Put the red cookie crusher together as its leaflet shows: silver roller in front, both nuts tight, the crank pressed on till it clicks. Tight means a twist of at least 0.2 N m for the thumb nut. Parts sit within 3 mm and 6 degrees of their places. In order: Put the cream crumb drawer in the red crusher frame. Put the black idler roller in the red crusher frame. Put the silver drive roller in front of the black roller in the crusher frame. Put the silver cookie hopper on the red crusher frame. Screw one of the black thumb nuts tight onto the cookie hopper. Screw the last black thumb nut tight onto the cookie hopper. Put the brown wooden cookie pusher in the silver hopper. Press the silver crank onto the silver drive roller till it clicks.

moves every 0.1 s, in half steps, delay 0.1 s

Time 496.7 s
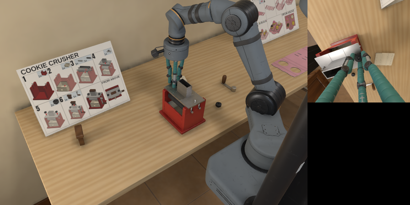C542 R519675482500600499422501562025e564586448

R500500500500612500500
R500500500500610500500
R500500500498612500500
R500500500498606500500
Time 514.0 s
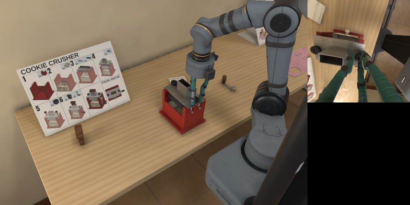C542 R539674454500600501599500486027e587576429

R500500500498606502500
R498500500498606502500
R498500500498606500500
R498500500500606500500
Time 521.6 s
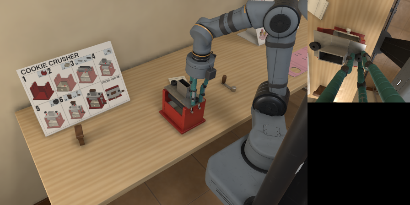C542 R539674454500600501600500495027e587577429

R500500500498604502500
R498500500498604500500e503504506
R498500500498604500500
R500500500500606502500
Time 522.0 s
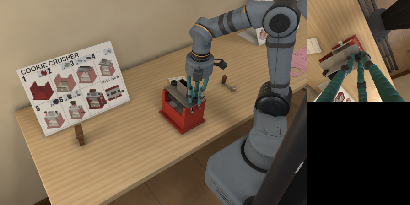C542 R539674454501600501568499427027e587577429

R498500500501606504500
R498500500500606502500
R498500500498606502500
R498500500498606502500
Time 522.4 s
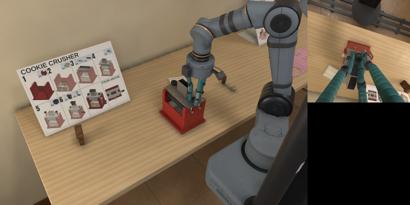C542 R539674454501600501496501400026e587577429

R498500500500604502500
R498500500500604502500
R498500500498604502500
R498500500498606502500
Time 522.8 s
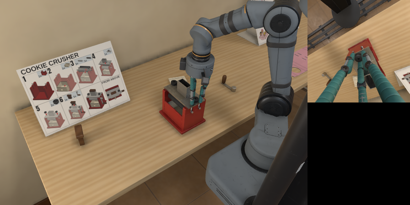C542 R539674454501600501426501432026e587577429

R500500500500606502500
R500500500500604502500
R500500500500604502500
R500500500500606500500
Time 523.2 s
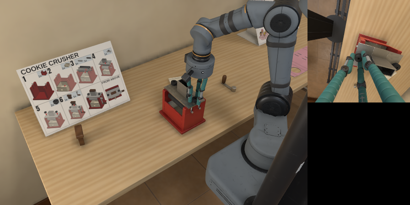C542 R539674454500600500400500504026e587577429

R500500500500606500500
R500500500500606502500
R500500500500604502500
R500500500498604502500
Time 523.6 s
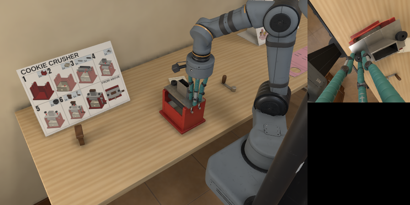C542 R539674454500600501432500573026e587576429

R500500500498606502500
R500500500500606500500
R500500500500606500500e502506502
R500500500500606500500
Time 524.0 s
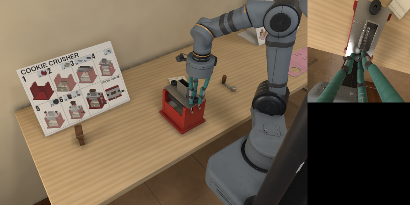C542 R539674454500600500504500600026e587576429

R500500500500596502500
R500500500498562502500
hold
R500500500500504500500
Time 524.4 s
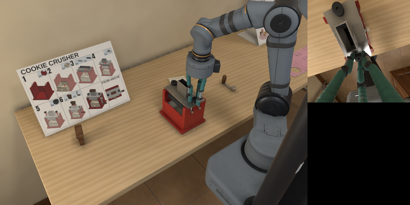C542 R539674454500600500557500582026e587577429

hold
hold
R500500500500500500506
hold
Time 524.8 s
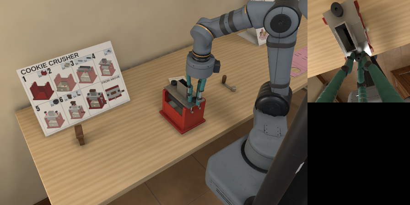C542 R539674454500600500557500582026e587577429

hold
hold
R500500500500492500500
R500500500500456500500
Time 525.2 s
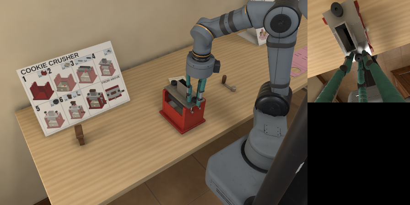C542 R539674454500600500557500582032e587577429

R500500500500416498500
R500500500502398498500
R500500500502396500500
R500500500500394500500
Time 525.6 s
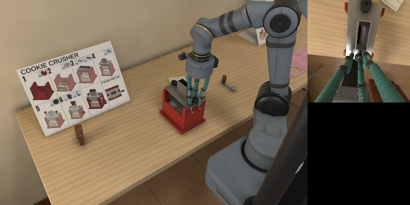C542 R539674454500600501500499600032e587577429

R500500502500394498500
R500500502500394498500
R500500500500394500500
R500500500500394500500
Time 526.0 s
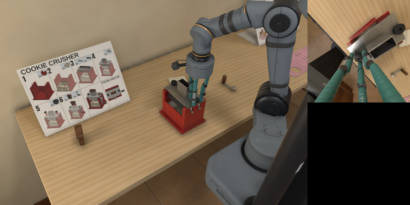C542 R539675454500600500429500571032e587577429

R500500500500396500500
R498500500500396498500
R498500500502394498500
R500500500502394500500
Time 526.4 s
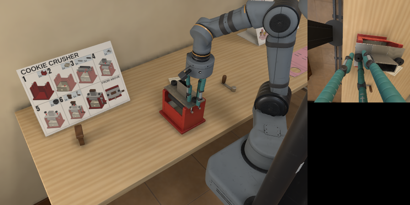C542 R539674454501600500400501500032e587577429

R500500500500396500500
R500500500500394498500
R500500500500394498500
R500500500500394500500
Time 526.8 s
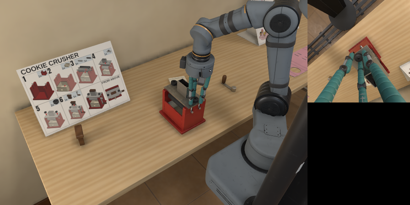C542 R539675454500600501430501429032e587577429

R500500500500396500500
R500500500500396498500
R500500500502396498500
R500500500502394500500
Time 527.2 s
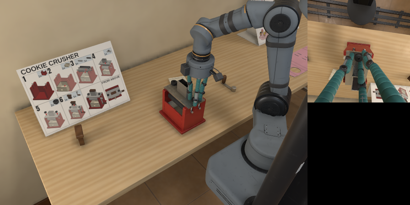C542 R539674454500600500499500400032e587577429

R500500498500394500500
R500500500500394498500
R500500500502396498500
R500500500502394498500
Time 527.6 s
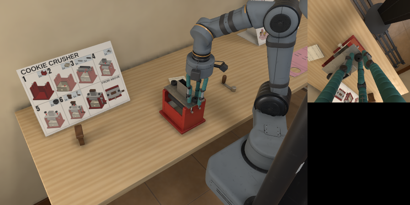C542 R539674454500600500571500429032e587577429

R502500500500394498500
R500500500500394498500
R500500500500394500500
R500500500500396500500
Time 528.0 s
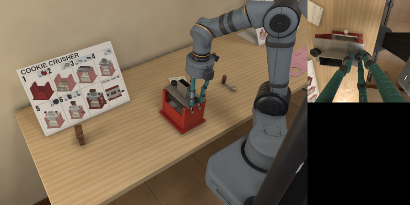C542 R539674454500600500600500500032e587577429

R502500500502402500500
R500500500502438500500
R500500500500478500500
hold
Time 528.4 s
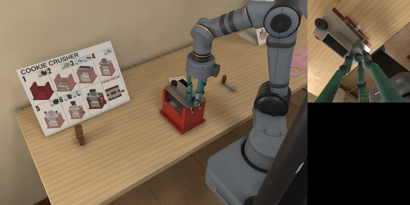C542 R539674454500600501584500554032e587577429

R500500500500500500491
hold
R500500500
hold
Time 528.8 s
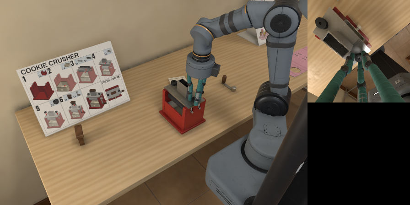C542 R539674454500600501584500554027e587577429

R500500500500508500500
R500500500500544500500
R500500500500582500500
R500500500498602500500
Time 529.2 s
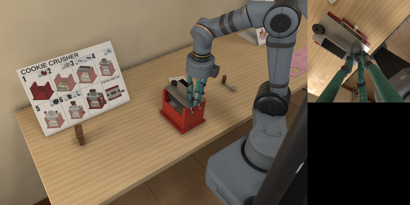C542 R539675454500600501594500535027e587577429

R500500500498606502500
R500500500500606502500
R498500500500606500500e501506504
R498500500498606500500
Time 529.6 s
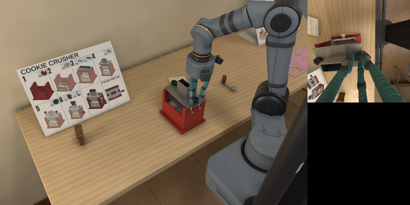C542 R539675454500600501591500458027e587576429

R498500500498604502500
R498500500498604502500
R498500500500606502500
R498500500500606502500
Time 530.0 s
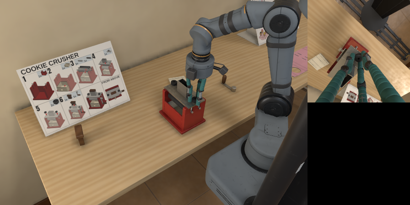C542 R539675454501600500535500406027e587577429

R498500500500604502500
R498500500498606502500
R500500502498606502500
R500500502500606502500
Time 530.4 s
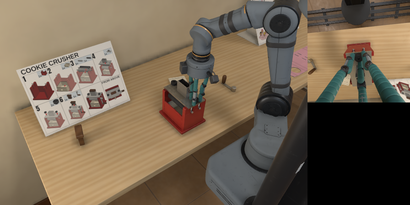C542 R539675454500600500458500409027e587577429

R500500502500606502500
R500500502500606502500
R500500502500606500500
R500500502500604500500
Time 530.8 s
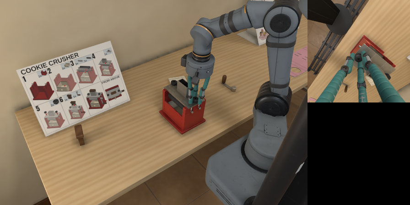C542 R539675454500600500406500465026e587577429

R500500500500606502500
R500500500500604502500
R500500500500606502500
R500500500498606500500
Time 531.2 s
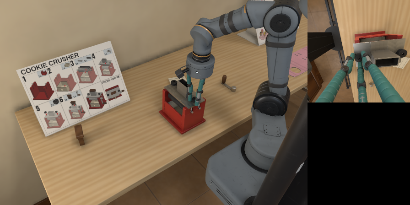C542 R539675454500600501409500541026e587576429

R500500500498606500500
R500500500500606500500e503506504
R500500500500604502500
R500500500500606502500
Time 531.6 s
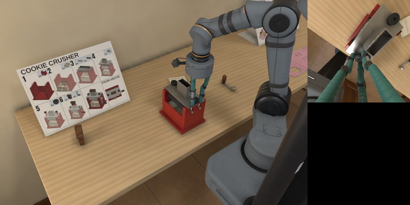C542 R539675454501600501465500594026e587577429

R500500500498606502500
R500500500500606500500
R500500500500598500500
R500500500500562500500
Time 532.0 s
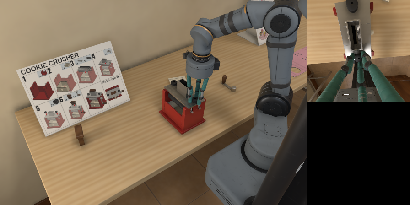C542 R539675454500600501541499591026e587577429

hold
hold
hold
R500500500500500500514
R500500500500500500506
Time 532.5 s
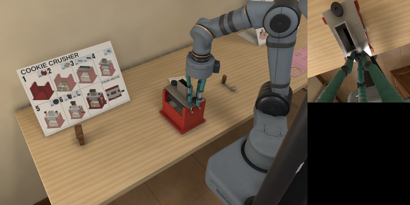C542 R539675454500600501557499582026e587577429

hold
hold
R500500500500476500500
R500500500500434500500
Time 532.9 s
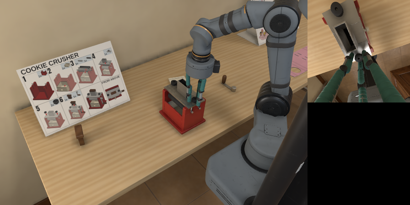C542 R539675454500600501557499582032e587577429

R500500500500406500500
R500500500500396500500
R500500500500394498500
R500500502502394498500
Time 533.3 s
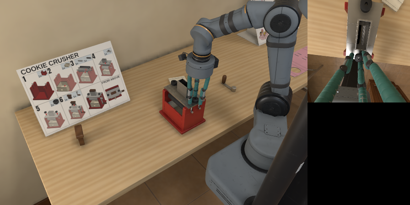C542 R539675454500600500500500600032e587577429

R500500502502394500500
R500500500500394500500
R500500500500394498500
R498500500500396498500
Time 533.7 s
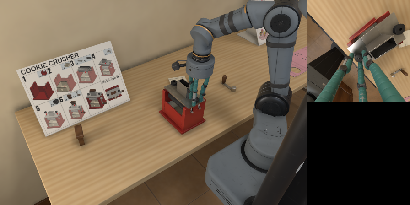C542 R539675454500600501429500570032e587577429

R498500500500396500500
R500500500500394500500
R502500500500394500500
R500500500500394498500
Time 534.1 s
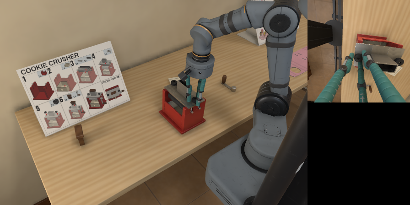C542 R539675454500600500400500500032e587577429

R498500500502394498500
R498500500502396500500
R500500500500396500500
R502500500500394498500
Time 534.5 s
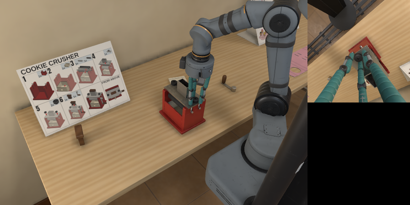C542 R538675454500600501429501429032e587577429

R500500500500396498500
R498500498500396498500
R500500500500394500500
R502500500502394500500
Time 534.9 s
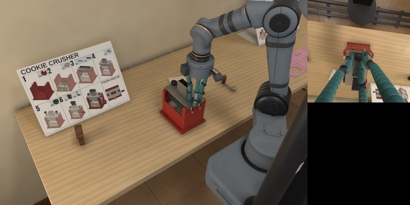C542 R538675454500600500500500400032e587577429

R502500500502394500500
R500500498500394498500
R500500500500394498500
R500500500502396498500
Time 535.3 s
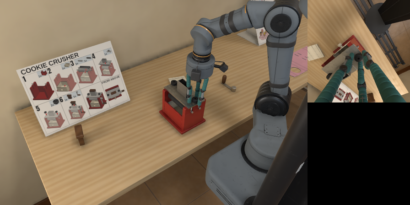C542 R539675453500600500571500430032e587577429

R500500500502396500500
R500500500500394500500
R500500502500396498500
R500500500502394498500
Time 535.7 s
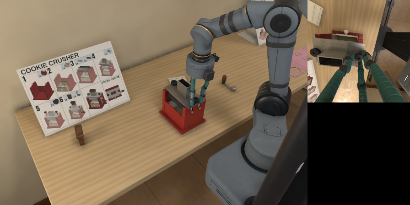C542 R539675453500600500600500500032e587577429

R500500500502418500500
R502500500500460500500
hold
hold
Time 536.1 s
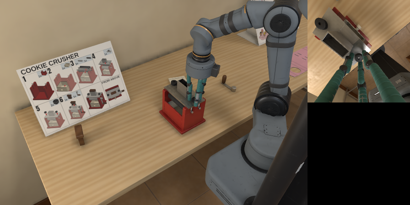C542 R539675454500600500584500554032e587577429

R498500500500502500486
hold
R500500500500500500500
hold
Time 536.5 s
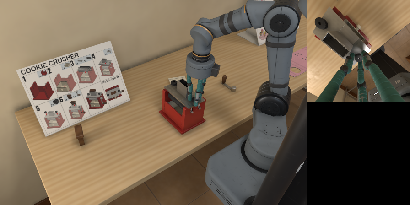C542 R539675454500600500584500554027e587577429

hold
hold
R500500500500524500500
R500500500500568500500
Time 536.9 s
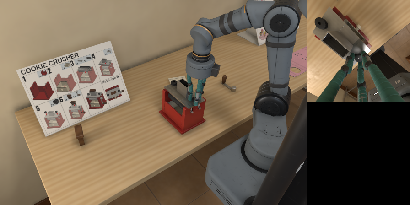C542 R539675454500600500584500554026e587577429

R500500500500600500500
R500500500500610502500
R500500500500612502500
R500500500500612502500e503506504
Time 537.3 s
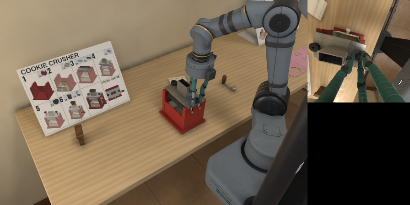C542 R539675454500600500600500493026e587576429

R498500500498612502500
R498500500498612502500
R498500500498612502500
R498500500500612502500
